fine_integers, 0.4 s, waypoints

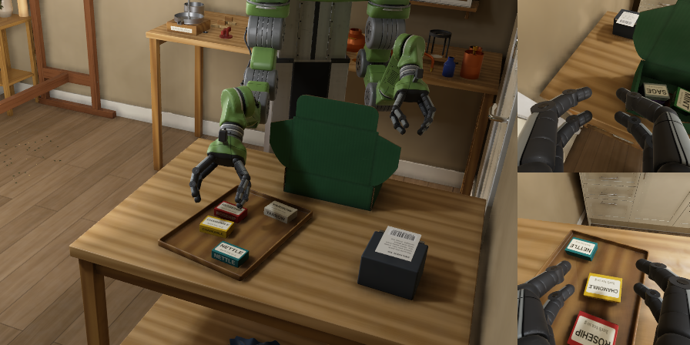R 761 -412 90, 72 -25 -64, -32 -95 0, 85, tips 18 -51 147, 18 51 147, -18 50 146, -18 -51 146. L 539 140 163, 75 -13 -64, -17 -98 0, 31, tips 18 23 147, 18 -24 147, -18 -24 147, -18 24 147. Base. Camera 1992 -539 808, -87 16 -46, 15 99 5
76073,-41169,9049,26891,-4438,12526,8528,1842,-5071,14655,1842,5057,14658,-1842,5040,14644,-1842,-5054,14644,53902,14040,16298,27726,-2408,12882,3108,1840,2347,14677,1842,-2361,14654,-1842,-2361,14654,-1842,2359,14655,0,0,0

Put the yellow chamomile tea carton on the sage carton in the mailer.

77534,-41601,3512,26896,-4427,12509,8507,1842,-5068,14676,1842,5004,14655,-1842,4992,14643,-1842,-5072,14663,53975,14005,16256,27734,-2411,12875,3128,1841,2367,14682,1842,-2441,14631,-1842,-2441,14631,-1842,2438,14631,-17,9,-2
